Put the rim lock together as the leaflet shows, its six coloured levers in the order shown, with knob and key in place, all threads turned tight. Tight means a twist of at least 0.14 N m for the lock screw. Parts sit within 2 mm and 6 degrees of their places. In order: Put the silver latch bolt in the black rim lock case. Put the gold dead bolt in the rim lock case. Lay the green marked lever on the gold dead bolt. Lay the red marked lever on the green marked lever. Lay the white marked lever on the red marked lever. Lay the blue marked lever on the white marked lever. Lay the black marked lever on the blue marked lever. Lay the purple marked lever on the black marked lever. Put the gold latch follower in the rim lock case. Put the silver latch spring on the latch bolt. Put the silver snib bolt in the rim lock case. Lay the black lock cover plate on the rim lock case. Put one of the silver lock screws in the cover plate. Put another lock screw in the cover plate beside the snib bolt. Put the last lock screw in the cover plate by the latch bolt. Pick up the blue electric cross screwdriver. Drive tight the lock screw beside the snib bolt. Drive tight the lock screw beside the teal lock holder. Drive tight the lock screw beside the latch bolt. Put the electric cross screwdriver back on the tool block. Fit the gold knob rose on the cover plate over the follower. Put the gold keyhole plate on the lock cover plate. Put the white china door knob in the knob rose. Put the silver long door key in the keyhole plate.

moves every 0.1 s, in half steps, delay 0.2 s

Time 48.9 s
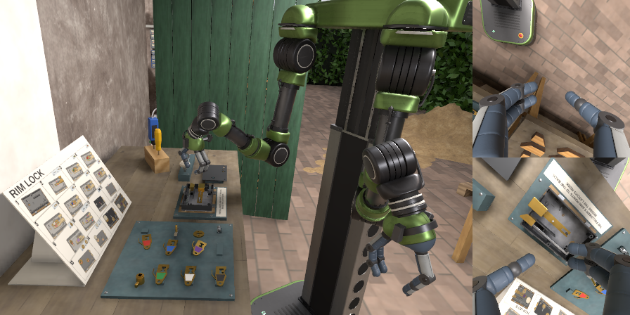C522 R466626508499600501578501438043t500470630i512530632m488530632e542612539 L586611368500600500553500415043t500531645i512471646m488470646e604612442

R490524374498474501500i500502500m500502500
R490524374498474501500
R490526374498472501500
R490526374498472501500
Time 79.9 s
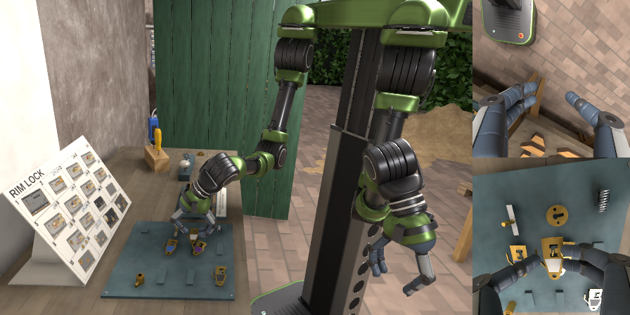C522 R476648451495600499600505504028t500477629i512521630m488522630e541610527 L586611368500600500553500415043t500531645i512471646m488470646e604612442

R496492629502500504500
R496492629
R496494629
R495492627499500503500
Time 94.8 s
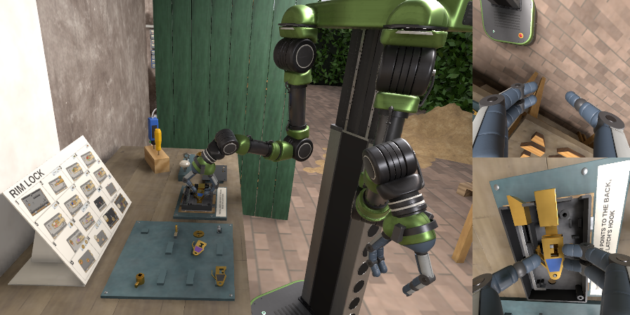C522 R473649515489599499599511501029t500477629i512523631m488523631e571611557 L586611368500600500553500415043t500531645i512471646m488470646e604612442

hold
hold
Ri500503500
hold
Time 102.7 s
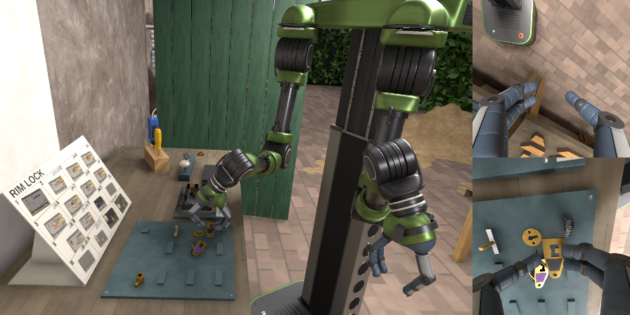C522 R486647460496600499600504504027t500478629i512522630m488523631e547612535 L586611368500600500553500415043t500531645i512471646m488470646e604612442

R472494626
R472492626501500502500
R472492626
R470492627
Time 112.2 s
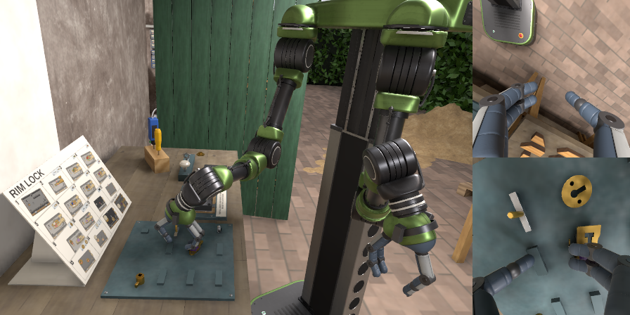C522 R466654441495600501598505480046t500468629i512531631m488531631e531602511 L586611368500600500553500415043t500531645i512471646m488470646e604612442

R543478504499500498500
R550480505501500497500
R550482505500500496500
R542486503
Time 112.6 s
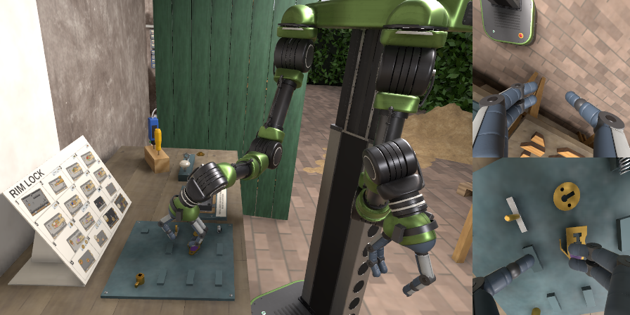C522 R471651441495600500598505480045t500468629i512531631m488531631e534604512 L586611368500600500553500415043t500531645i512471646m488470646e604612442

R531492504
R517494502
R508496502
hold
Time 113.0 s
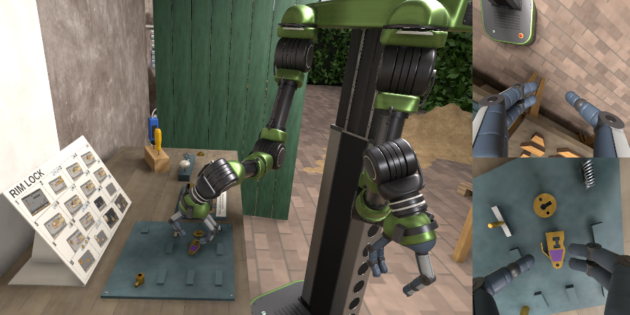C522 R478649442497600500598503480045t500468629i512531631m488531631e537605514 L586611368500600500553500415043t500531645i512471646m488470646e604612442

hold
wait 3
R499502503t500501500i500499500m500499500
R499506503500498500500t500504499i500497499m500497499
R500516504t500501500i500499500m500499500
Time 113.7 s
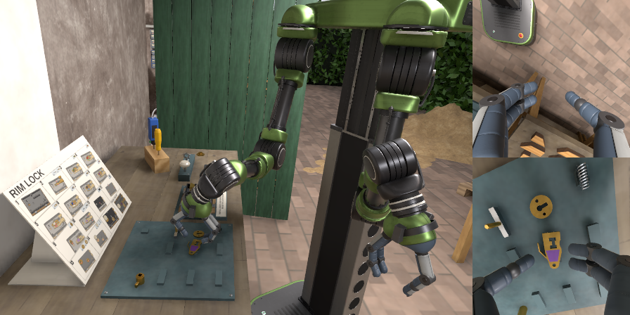C522 R478649442497600500598503480045t500468629i512531631m488531631e537605514 L586611368500600500553500415043t500531645i512471646m488470646e604612442

R498522505500496500500t500503499i500498499m500497499
R498526505t500499500i500500501m500499500
R499526503
R502522504t500499501
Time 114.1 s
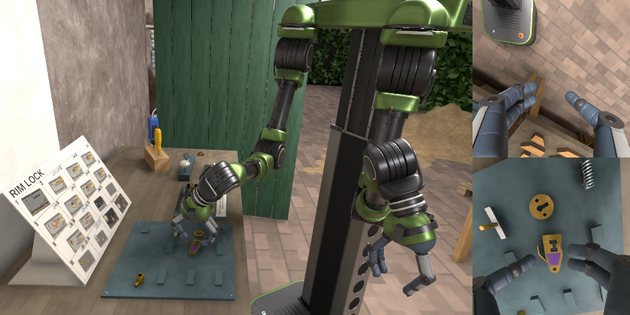C522 R478652442497600501598503482041t500471629i512529630m488529630e537605514 L586611368500600500553500415043t500531645i512471646m488470646e604612442

R501514502
hold
hold
hold
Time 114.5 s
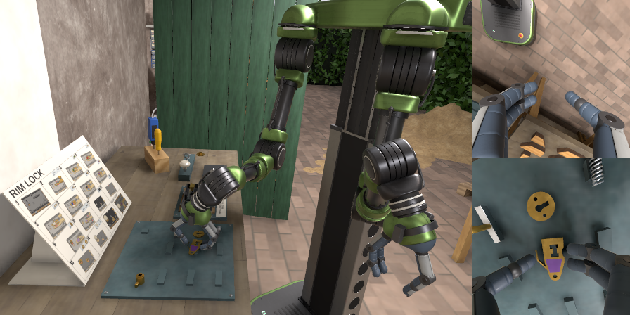C522 R478655442497600501598503482042t500470630i512529631m488529630e537605515 L586611368500600500553500415043t500531645i512471646m488470646e604612442

Rt500504500i500495500m500496501
Rt500505500
Rt500505500i500495500m500495500
Rt500505500i500495500m500495500
Rt500500499i500495500m500499500
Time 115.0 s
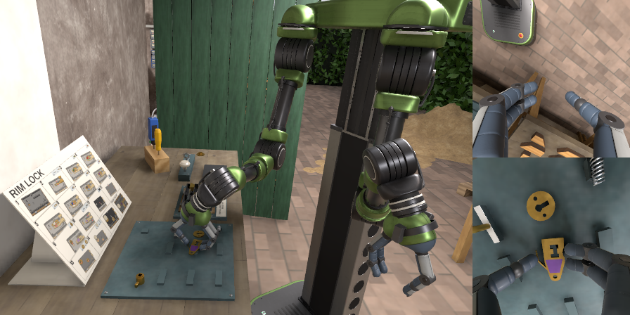C522 R478655442497600501598503482034t500474630i512525631m488525631e537605515 L586611368500600500553500415043t500531645i512471646m488470646e604612442

Rt500501499i500499499m500499499
Rt500503498i500498498m500498498
hold
Rt500504499m500498499
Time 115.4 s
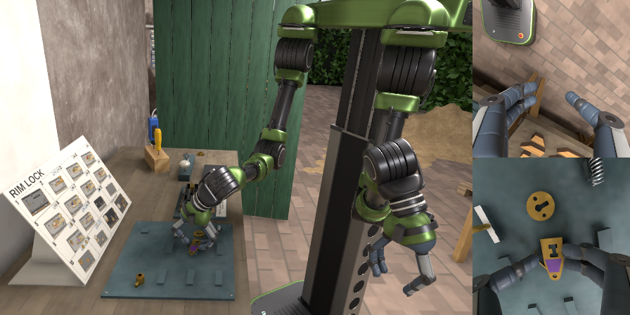C522 R478655442497600501598503482031t500475629i512523630m488524630e537605515 L586611368500600500553500415043t500531645i512471646m488470646e604612442

Ri500498500m500498500
Rt500504499m500497500
Ri500497500
Rt500505498i500497499m500496499
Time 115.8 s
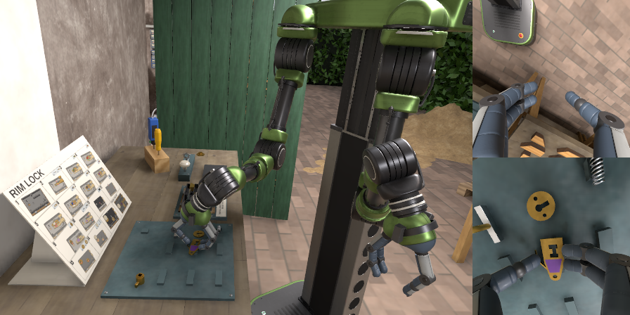C522 R478655442497600501598503482029t500477629i512522630m488523630e537605515 L586611368500600500553500415043t500531645i512471646m488470646e604612442

Ri500496499m500496499
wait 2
R502496504
R502490504
R502484504
R499478503
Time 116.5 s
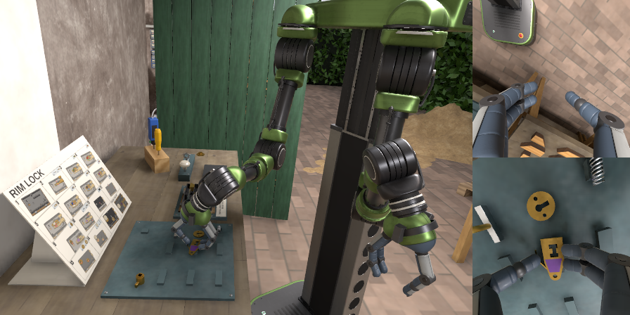C522 R478655442497600501598503482028t500477629i512522630m488523630e537605515 L586611368500600500553500415043t500531645i512471646m488470646e604612442

R499474503
R499470503
R501472502
R500472509500498500500
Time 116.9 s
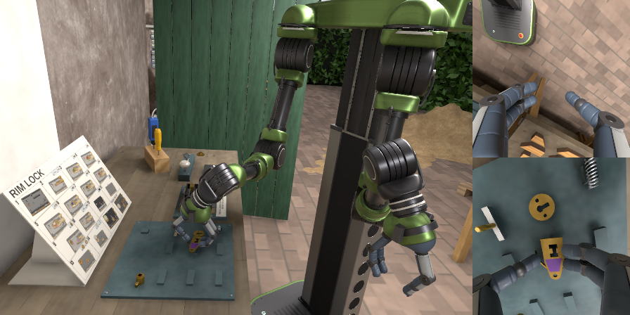C522 R478651442497600500598503482028t500477629i512522630m488523630e537605515 L586611368500600500553500415043t500531645i512471646m488470646e604612442

R500476521
R498480544500496500500
R496486573498496501500
R495490598499494503500
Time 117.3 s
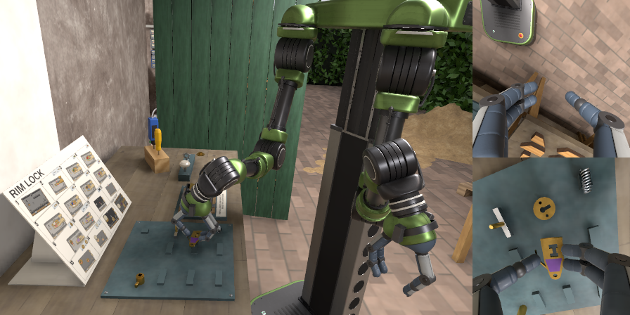C522 R478647444497600501599503483028t500477629i512522630m488523630e537606516 L586611368500600500553500415043t500531645i512471646m488470646e604612442

R494494616499492503500
R494496625501490502500
R493496628501490502500
R493496628501492502500
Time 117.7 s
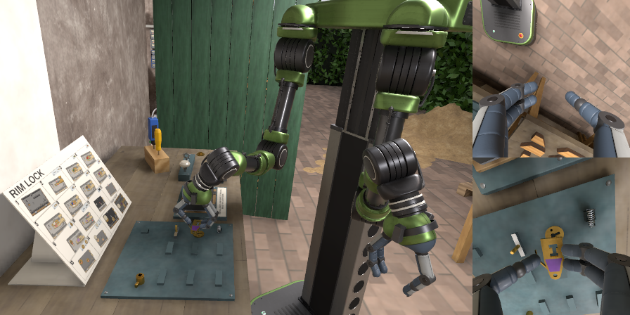C522 R477646460496600500599504487028t500477629i512522630m488523630e543611530 L586611368500600500553500415043t500531645i512471646m488470646e604612442

R492496626499492503500
R492498626499492503500
R493498628501492502500
R495498627501492502500
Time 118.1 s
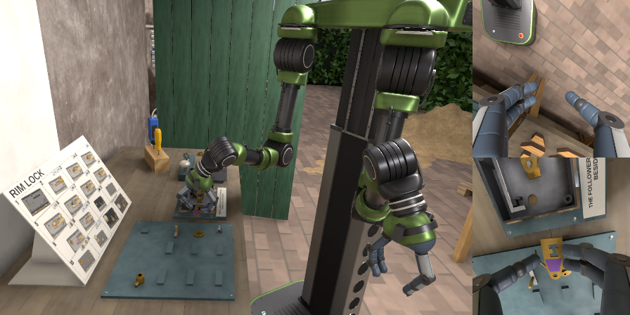C522 R475645482495600499600505492028t500477629i512522630m488523630e552613545 L586611368500600500553500415043t500531645i512471646m488470646e604612442

R494496625501492502500
R495500614500492504500
R495506598500494504500
R497512572501496502500
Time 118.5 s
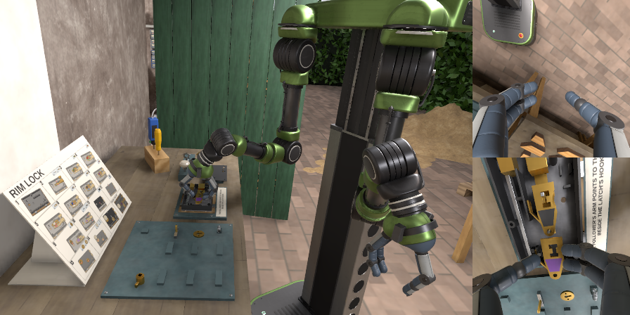C522 R474645503495600499600505497028t500477629i512522630m488523630e562613554 L586611368500600500553500415043t500531645i512471646m488470646e604612442

R498514544
R500512521
R501508506501498502500
hold
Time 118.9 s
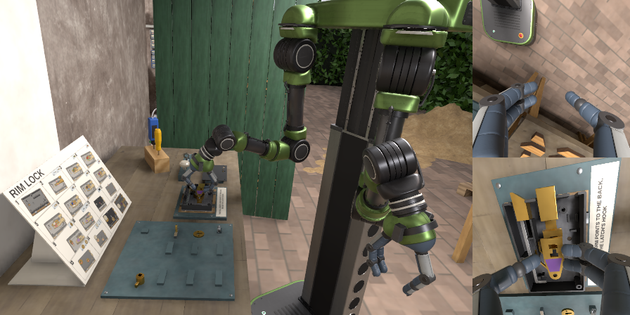C522 R473647515494600499600506500028t500477629i512522630m488523630e568612555 L586611368500600500553500415043t500531645i512471646m488470646e604612442

hold
hold
hold
hold
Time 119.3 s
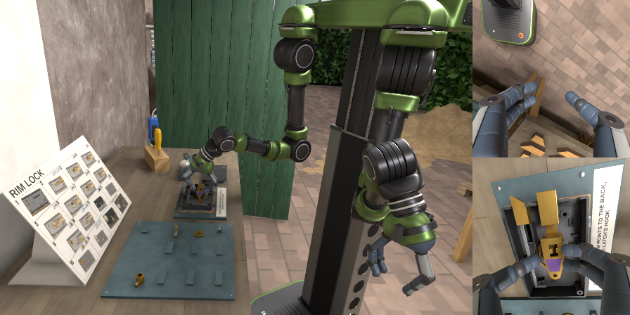C522 R473648515493600499600507501028t500477629i512522630m488523630e568612556 L586611368500600500553500415043t500531645i512471646m488470646e604612442

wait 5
R502500504498502501500
hold
R504502503496504502500
R503504501496504505500
R503506501
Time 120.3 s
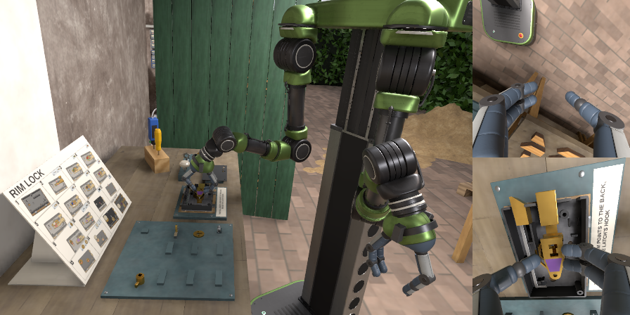C522 R473648515493600499600507500028t500477629i512522630m488523630e569612556 L586611368500600500553500415043t500531645i512471646m488470646e604612442

R503508501497502504500
R504506503499500503500
hold
hold
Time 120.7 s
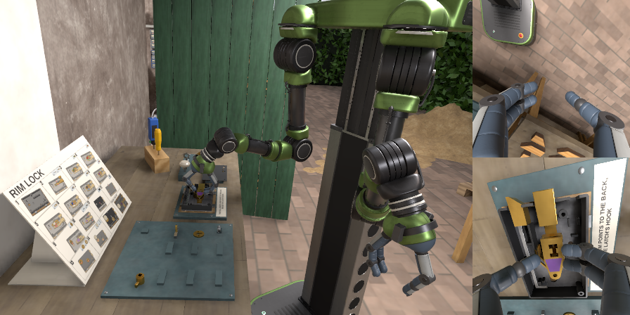C522 R473649515491600497600509498028t500477629i512522630m488523630e571611557 L586611368500600500553500415043t500531645i512471646m488470646e604612442

R501500502
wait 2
Rt500503499i500498499m500498499
Rt500499500i500499500m500499500
Rt500498500i500502500m500502500
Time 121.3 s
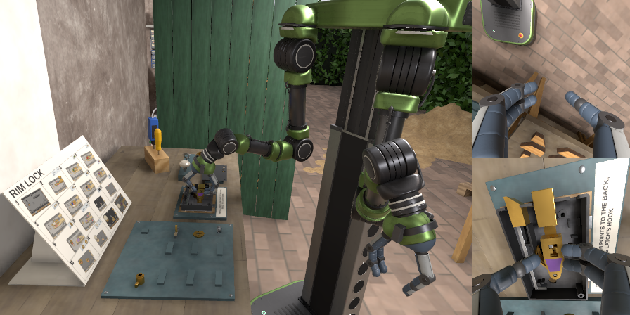C522 R473649515490599497599510498028t500477629i512522630m488523630e571611557 L586611368500600500553500415043t500531645i512471646m488470646e604612442

Rt500497500i500503500m500503500
Ri500505500m500504500
Rt500498500
Rt500498501
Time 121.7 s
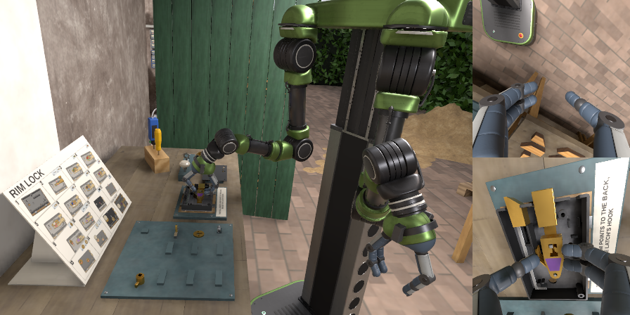C522 R473649515490599497599510498032t500475629i512524630m488525630e571611557 L586611368500600500553500415043t500531645i512471646m488470646e604612442

hold
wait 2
R502488504
R501476506500502500500
R501458520499508498500
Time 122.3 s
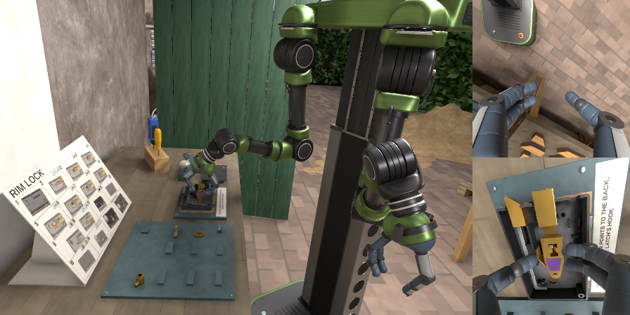C522 R473649515490599497599510498037t500472630i512527631m488527630e571611557 L586611368500600500553500415043t500531645i512471646m488470646e604612442

R499442541499516498500
R499434571498526496500
R498432594499536494500
R496434608499542494500
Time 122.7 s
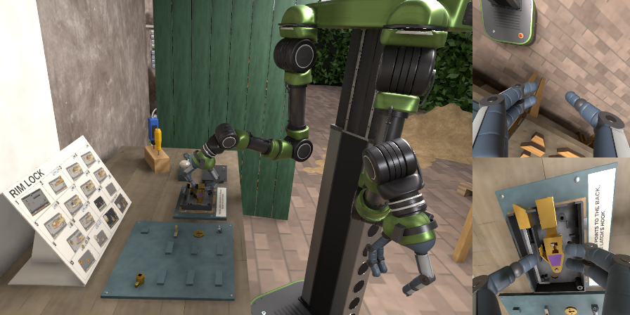C522 R473642519491600497599509492037t500472630i512527631m488527630e571612556 L586611368500600500553500415043t500531645i512471646m488470646e604612442

R497434615501544493500
R498434619501546493500
R497434622501546493500
R497436622501546493500
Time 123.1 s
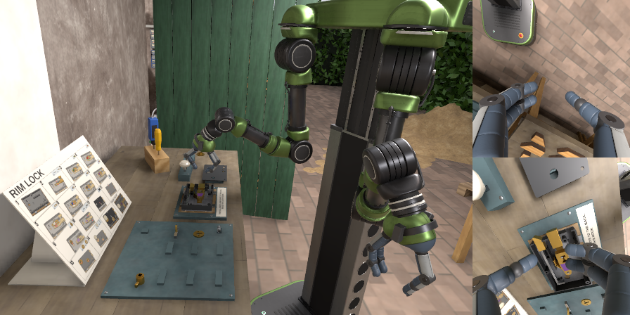C522 R472631537494600498595505468037t500472630i512527631m488527630e568612551 L586611368500600500553500415043t500531645i512471646m488470646e604612442

R496436620501546493500
R497436615502544492500
R496440608503542494500
R499452587502534495500
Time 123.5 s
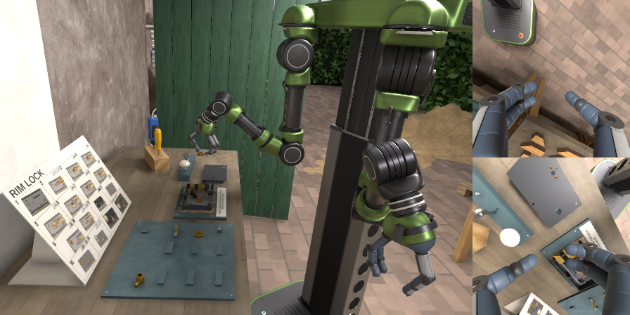C522 R472620557497600498583501444037t500472630i512527631m488527630e557613548 L586611368500600500553500415043t500531645i512471646m488470646e604612442

R500466564503524496500
R501480536
R501490515502506499500
hold
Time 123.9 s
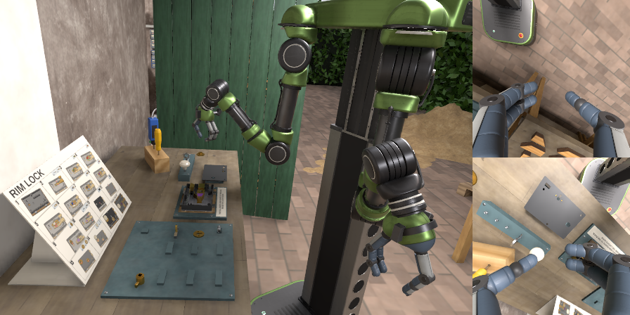C522 R471612571500600499571499429037t500472630i512527631m488527630e547613550 L586611368500600500553500415043t500531645i512471646m488470646e604612442

hold
R501500502
hold
B500499495
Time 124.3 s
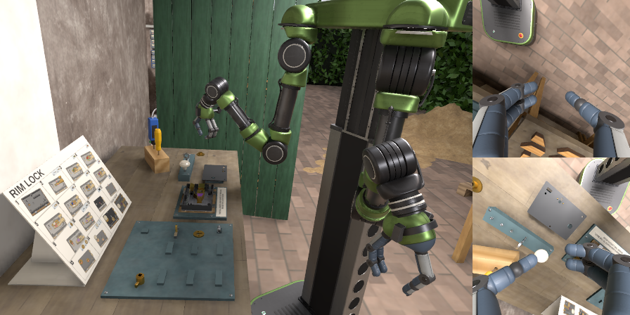C522 R471611572500600500570500428037t500472630i512527631m488527630e547613550 L586611368500600500553500415043t500531645i512471646m488470646e604612442

B501495482
B502490463
B502487448
B502485441
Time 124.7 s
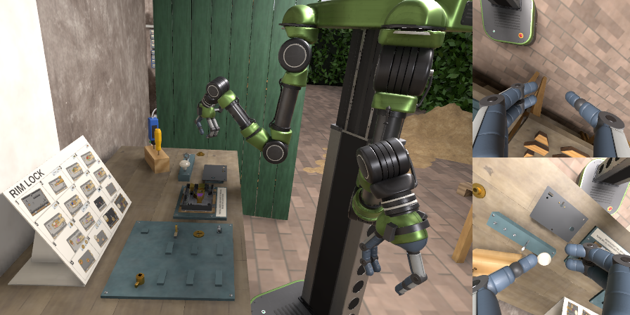C522 R474611580500600500566500425037t500472630i512527631m488527630e548613554 L577612370499600500549501413043t500531645i512471646m488470646e599612443

B502485442
B502487450
B501491465
B500496484
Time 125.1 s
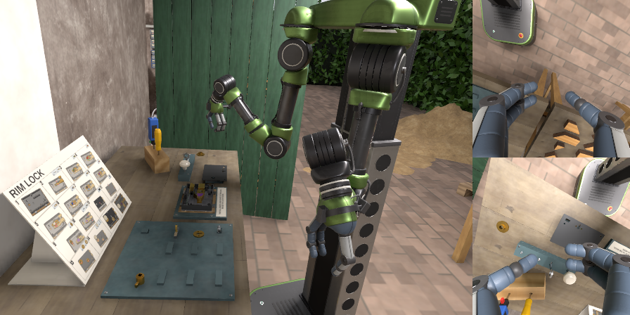C522 R483612607500600499552499415037t500472630i512527631m488527630e552613567 L550611382500600500533500406043t500531645i512471646m488470646e584612449

hold
hold
hold
hold
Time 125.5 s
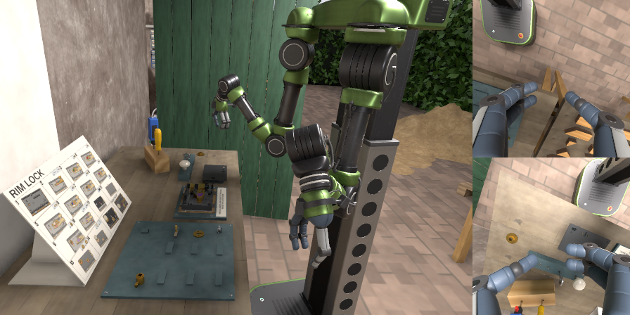C522 R486611610500600500550500413037t500472630i512527631m488527630e554613569 L546611384500600500531500405043t500531645i512471646m488470646e582612450

hold
hold
hold
hold
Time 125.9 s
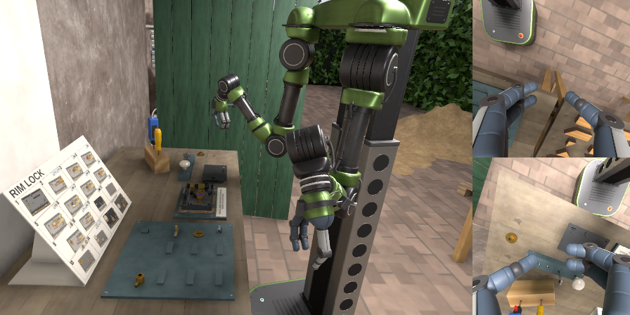C522 R486611610500600500550500413037t500472630i512527631m488527630e553613569 L546611384500600500531500405043t500531645i512471646m488470646e582612450

L489504502500502500500t500497500i500503500m500503500
L469508507t500495500i500504500m500504500
L439516513500506500500m500504500
L411524519500508500500t500495500i500504500m500504500
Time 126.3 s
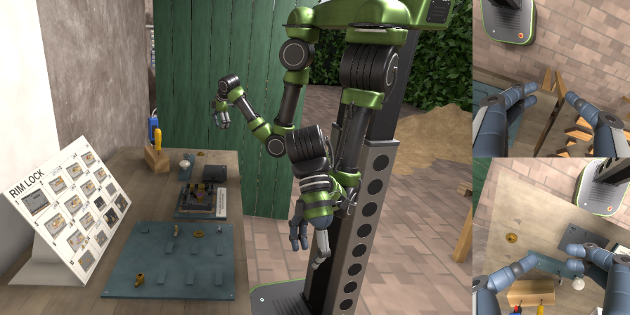C522 R486611610500600500550500413037t500472630i512527631m488527630e553613569 L544612384500600500530500405039t500529645i512473646m488472646e581612450

L391530523500512500500t500495500i500504500m500504500
L381534524500512500500i500504500m500504500
L379534524501512501500t500497499i500502500m500502500
L377534525500512503500t500489496i500508498m500508498
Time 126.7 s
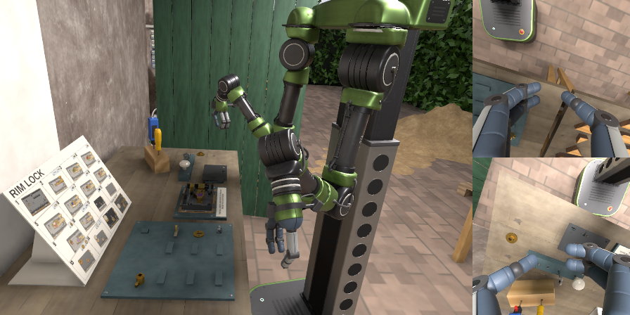C522 R486611610500600500550500413037t500472630i512527631m488527630e553613569 L527617388501600500524500403029t500523645i512477646m488477646e576612449

L377534525500512503500t500498499i500501500m500501500
L377534525500512503500t500493498i500506499m500506499
L377534525501512501500t500506502i500498501m500498501
L377534525499512501500t500505502i500498501
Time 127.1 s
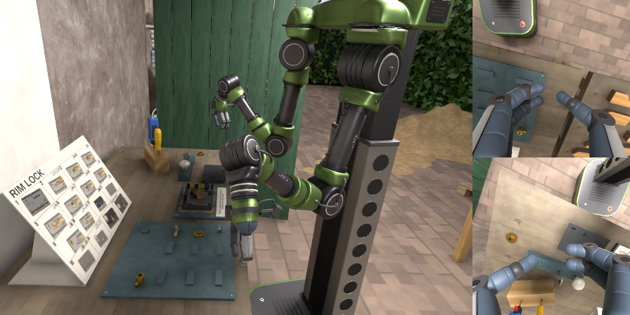C522 R486611610500600500550500413037t500472630i512527631m488527630e554613569 L505623392500600500518500402019t500517643i512481645m488481646e567610446

L377534525499512501500
L379534524500512503500
L379534524501514501500
L379534524501514501500
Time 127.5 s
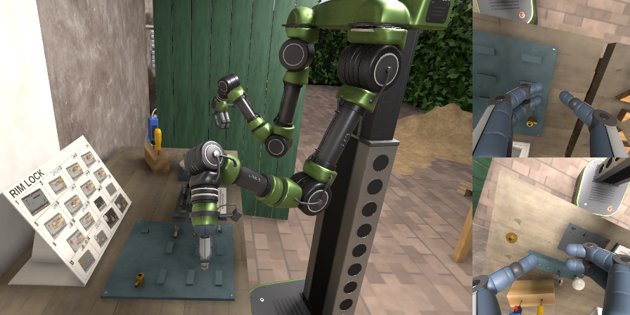C522 R486611610500600500550500413037t500472630i512527631m488527630e554613569 L484629396501600500510500401025t500522645i512480646m488480646e555606445

L377532525500512503500
L380532526500512503500
L388534523499510501500
L404534520499510501500
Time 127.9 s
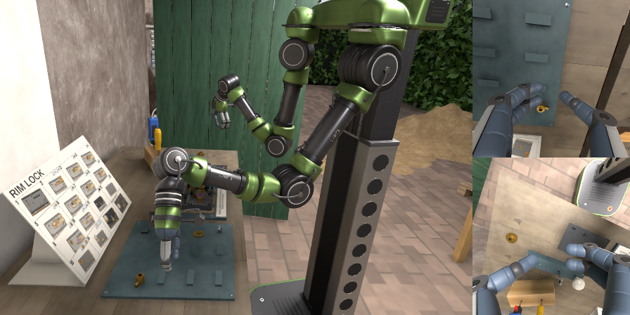C522 R486611610500600500550500413037t500472630i512527631m488527630e554613569 L462635400500600500503500400025t500522645i512479646m488479646e542599444

L433530512
L460524507500504503500
L483514502
hold
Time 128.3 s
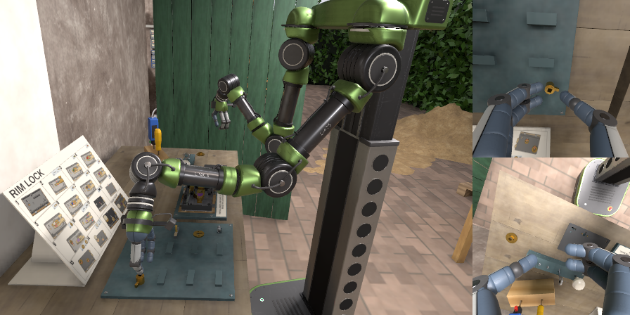C522 R486611610500600500550500413037t500472630i512527631m488527630e554613569 L448641403501600500498500400025t500522645i512479646m488479646e532592444

hold
hold
hold
hold
hold
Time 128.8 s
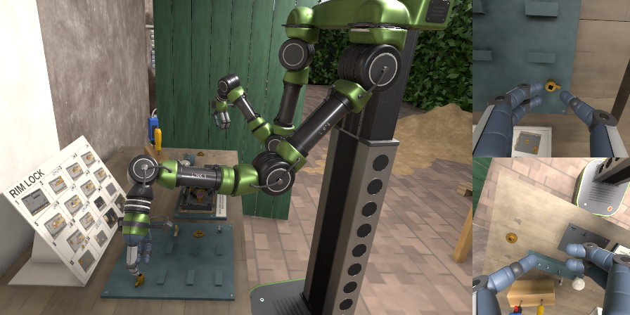C522 R486611610500600500550500413037t500472630i512527631m488527630e554613569 L447642403500600500498500400025t500522645i512479646m488479646e531592444

L503502500500502500500
L503508497
L503518497
L503528497500502500500
L501534499
L501532499
